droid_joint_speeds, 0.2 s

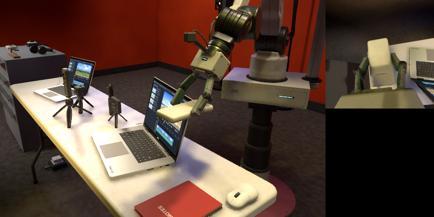R joints 5 33 130 -18 55 -150, 827 -134 307, 55 -30 -77, -48 -88 0, 67. Torso joints 354. Base. Camera 1457 88 555, -85 -39 -35, -41 91 0

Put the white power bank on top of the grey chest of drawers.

[0.00, -0.01, -0.01, 0.00, 0.00, 0.00, 0.55, 0.000, 0.000, 0.000, 0.00]
